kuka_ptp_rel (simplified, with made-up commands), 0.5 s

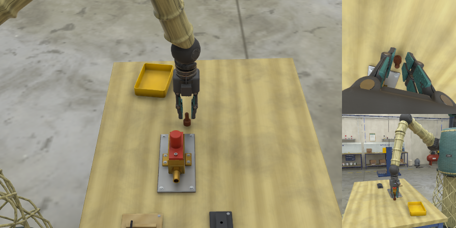R joints 121 10 1 101 -16 -21 -44, 727 -292 52, -1 0 -100, 77 -63 -1, 28. Torso joints 791. Base. Camera 15 -1209 1026, 44 62 -65, 79 -61 -5

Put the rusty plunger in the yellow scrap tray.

PTP_REL {A1 0.02, A2 0.08, A3 -0.01, A4 0.01, A5 -0.03, A6 0.01, A7 -0.05}
GRIP(0.0)
